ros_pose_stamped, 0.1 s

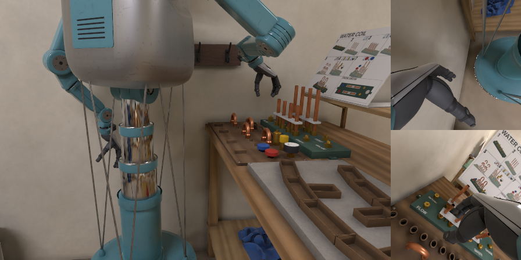R 464 -328 936, 4 4 -100, 61 -79 0, 49, tips 15 15 125, 21 81 126, 4 78 126. L 71 255 622, -52 0 -85, -85 0 52, 96, tips 15 12 123, 21 -106 124, 4 -106 125. Base. Camera -720 -690 1078, 83 50 -25, 52 -85 0
right_pose: {position: {x: 0.4643, y: -0.3278, z: 0.9355}, orientation: {x: -0.946, y: -0.322, z: -0.028, w: 0.012}}
right_gripper: {position: 0.0490}
right_thumb: {thumb_x: 0.0154, thumb_y: 0.0151, thumb_z: 0.1245}
right_index: {index_x: 0.0211, index_y: 0.0806, index_z: 0.1256}
right_middle: {middle_x: 0.0045, middle_y: 0.0776, middle_z: 0.1256}
left_pose: {position: {x: 0.0707, y: 0.2548, z: 0.6221}, orientation: {x: 0.681, y: -0.681, z: -0.192, w: 0.191}}
left_gripper: {position: 0.0960}
left_thumb: {thumb_x: 0.0151, thumb_y: 0.0120, thumb_z: 0.1231}
left_index: {index_x: 0.0212, index_y: -0.1057, index_z: 0.1242}
left_middle: {middle_x: 0.0041, middle_y: -0.1062, middle_z: 0.1253}
base: {forward: 0.0000, left: 0.0000, turn_left: 0.000}

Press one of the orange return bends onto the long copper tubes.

right_pose: {position: {x: 0.4679, y: -0.3027, z: 0.9216}, orientation: {x: -0.946, y: -0.322, z: -0.045, w: 0.017}}
right_gripper: {position: 0.0326}
right_thumb: {thumb_x: 0.0154, thumb_y: 0.0241, thumb_z: 0.1245}
right_index: {index_x: 0.0211, index_y: 0.0685, index_z: 0.1256}
right_middle: {middle_x: 0.0045, middle_y: 0.0726, middle_z: 0.1256}
left_pose: {position: {x: 0.0706, y: 0.2548, z: 0.6221}, orientation: {x: 0.681, y: -0.681, z: -0.191, w: 0.190}}
base: {forward: -0.0002, left: 0.0000, turn_left: 0.000}
